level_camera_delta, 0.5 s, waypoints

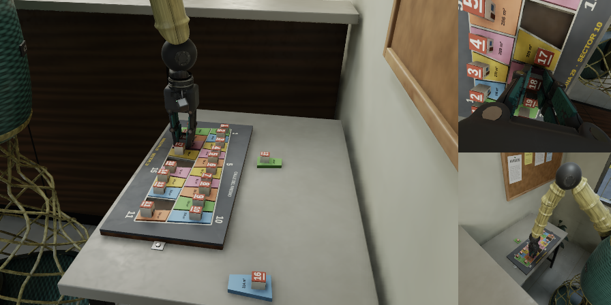R -117 497 968, 1 100 1, -99 1 15, 23. Base. Camera 541, 1 49 87, 100 -1 0

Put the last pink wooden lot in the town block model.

R502505500500500501517 B500500500
